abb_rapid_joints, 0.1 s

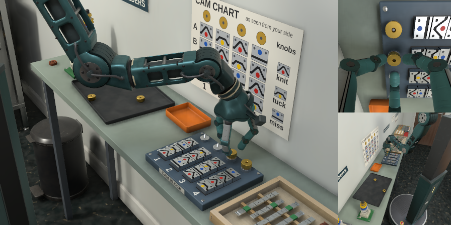R joints 1 17 83 7 -60 170, 547 4 66, 0 0 -100, -99 -14 0, 31, tips 0 -24 152, 21 12 152, -21 12 152. Torso joints 790. Base. Camera 462 -976 729, -7 86 -50, 100 7 -1
MoveAbsJ [0.9,16.8,82.6,7.0,-59.8,169.6], vmax, fine, tool0;
g_MoveTo 31.3;
Set_thumb [0.0,-23.7,152.2];
Set_index [20.6,11.9,152.0];
Set_middle [-21.2,12.2,151.7];
Set_torso [790.2];
Set_base [0.0,0.0,0.0];

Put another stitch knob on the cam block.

MoveAbsJ [0.2,16.8,86.0,9.1,-64.7,163.4], vmax, fine, tool0;
g_MoveTo 28.5;
Set_thumb [0.0,-22.4,151.5];
Set_index [19.3,11.3,151.3];
Set_middle [-20.7,11.5,151.4];
Set_base [-0.1,0.0,0.0];
